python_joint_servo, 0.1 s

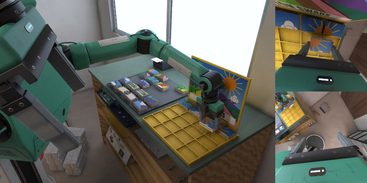R joints -1 122 45 114 -47 87 -151, 409 -298 520, 35 19 -92, 30 -95 -8, 110. L joints 94 36 -107 78 -90 72 -97, 717 249 71, 12 2 -99, 64 -76 6, 74. Torso joints 611. Base. Camera 537 -505 673, -15 84 -51, 99 15 -5
right.servo_j([-0.012, 2.136, 0.792, 1.986, -0.815, 1.514, -2.634])
right.gripper.move(0.110)
left.servo_j([1.637, 0.624, -1.871, 1.370, -1.567, 1.248, -1.685])
left.gripper.move(0.074)
torso.move(0.611)
base.move(0.000, 0.000, 0.000)

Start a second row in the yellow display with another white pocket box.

right.servo_j([-0.011, 2.135, 0.792, 1.989, -0.815, 1.513, -2.633])
left.servo_j([1.625, 0.537, -1.879, 1.276, -1.554, 1.228, -1.697])
left.gripper.move(0.072)
torso.move(0.612)
